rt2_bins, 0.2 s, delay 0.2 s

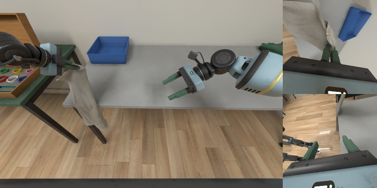R 511 -115 183, -10 82 -56, 99 12 1, 80. L 624 319 221, 65 -26 -71, 74 0 67, 6. Base. Head 0 49. Camera 188 0 518, 66 0 -75, 0 -100 0

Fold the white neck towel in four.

0 128 128 128 128 128 128 70 144 128 128 128 125 128 239 128 128 128 128 128
